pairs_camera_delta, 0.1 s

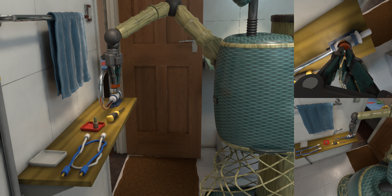R -170 -91 1551, 3 96 27, 78 -19 59, 8. Base. Camera 457, -4 -96 -27

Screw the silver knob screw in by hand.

position x=-6 y=+1 z=-2 rotation rx=+1.0 ry=+26.4 rz=+7.5 grip=-7 | base forward=+0 left=+0 turn_left=+0.0
